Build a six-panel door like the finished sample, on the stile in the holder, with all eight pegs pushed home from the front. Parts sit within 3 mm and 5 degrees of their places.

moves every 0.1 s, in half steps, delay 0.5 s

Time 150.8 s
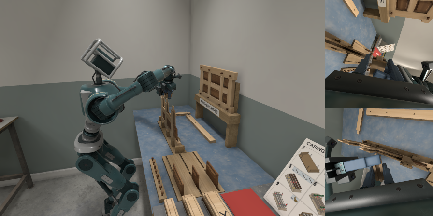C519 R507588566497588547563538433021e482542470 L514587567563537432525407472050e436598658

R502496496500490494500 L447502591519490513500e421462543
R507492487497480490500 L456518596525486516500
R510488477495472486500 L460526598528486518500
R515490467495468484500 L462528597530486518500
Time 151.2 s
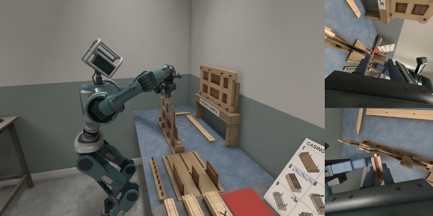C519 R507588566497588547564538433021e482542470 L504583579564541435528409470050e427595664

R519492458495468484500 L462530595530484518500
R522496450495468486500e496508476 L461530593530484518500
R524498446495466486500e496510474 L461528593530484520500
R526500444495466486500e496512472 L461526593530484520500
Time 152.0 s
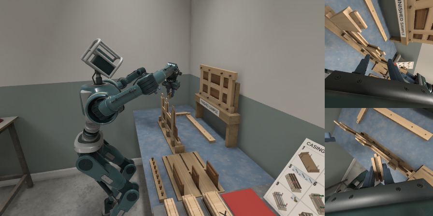C519 R513585553496591541589522460021e482545464 L488592616561573468554433449050e400585674

R524516448495466488500 L460524598530484520500
R520528454495466488500e498516480 L461522591528486518500
R517544463495466488500e501518482 L466520579523488514500
R510552479497468490500e503522488 L475514558519490511500
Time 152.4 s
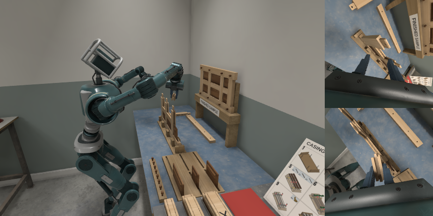C519 R518586541495593537598512483021e481549458 L480597636553584491567451444050e391582675

R506550496497474492500 L483508536515492509500
R501538510498484494500 L491504519508494505500
R497520518498492496500
R495508518
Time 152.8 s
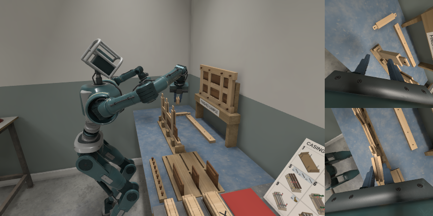C519 R522591531494594532600504508021e481553454 L472602655543590512577471443050e384581674

R497502512
R498500506
hold
hold
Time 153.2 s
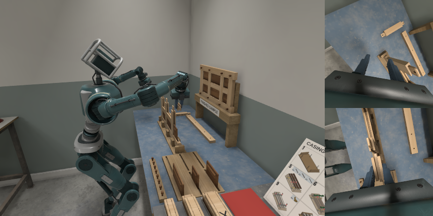C519 R523600533494595530598500521021e483556455 L469603660538590520581478445050e383581674

hold
hold
hold
R487528507502498502500
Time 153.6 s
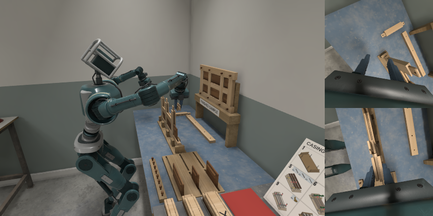C519 R522600534494595530598500521021e483556456 L469603660538590520581478445050e383581674

R475550512502498504500
R479546508
R492522503
R498514500
R500514502e500498500
R500514502
R500512502
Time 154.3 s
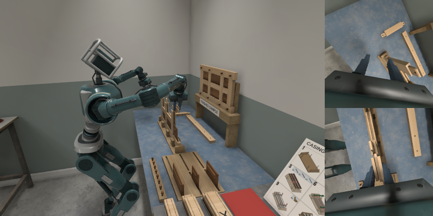C519 R519606536492595531598501522021e484559454 L469603660538590520581478445050e383581674

R500510500
hold
hold
R500510500
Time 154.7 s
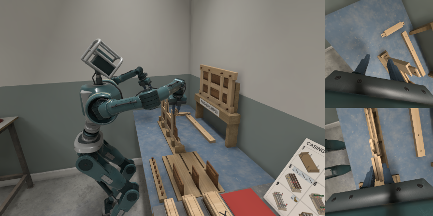C519 R519610536492595531598501522021e484559454 L469603660538590520581478445050e383581674

R500524500
R500548500
R500568500
R500578500e506526500
